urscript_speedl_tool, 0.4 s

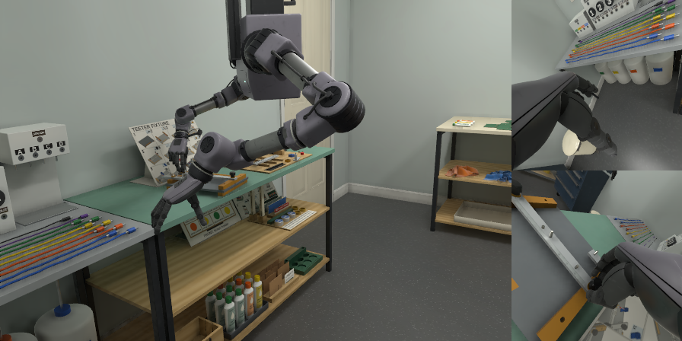R -353 468 1845, 0 100 0, -13 0 -99, 27, tips 15 26 124, 22 68 125, 5 68 125, -11 40 66, -27 38 59. L -213 408 1017, 0 100 0, 99 0 17, 96, tips 15 12 123, 26 -105 124, 5 -106 125, -16 -106 122, -40 -102 103. Base. Camera 541, -1 26 97, 100 4 0

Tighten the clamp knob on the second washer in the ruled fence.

speedl(in_tool([-0.001, 0.000, -0.001, 0.01, -0.01, -1.19]), a=5) # right
rq_move(183) # right
set_thumb([0.000, 0.000, 0.000]) # right
set_index([0.000, 0.000, 0.000]) # right
set_middle([0.000, 0.000, 0.000]) # right
set_ring([0.000, 0.000, 0.000]) # right
set_little([0.000, 0.000, 0.000]) # right
speedl(in_tool([0.000, 0.000, 0.000, 0.00, 0.00, 0.00]), a=5) # left
rq_move(0) # left
set_thumb([0.000, 0.000, 0.000]) # left
set_index([0.000, 0.000, 0.000]) # left
set_middle([0.000, 0.000, 0.000]) # left
set_ring([0.000, 0.000, 0.000]) # left
set_little([0.000, 0.000, 0.000]) # left
set_base([0.000, 0.000, 0.000])
